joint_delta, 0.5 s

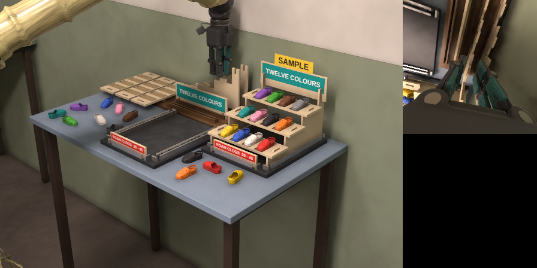R joints 119 18 31 65 -39 -66 -77, 953 -241 159, 0 0 -100, 99 10 0, 26. Torso joints 615. Base. Camera -283 -1617 793, 58 69 -43, 76 -65 -2

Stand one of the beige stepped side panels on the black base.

R494500498500499507500500 B500500500
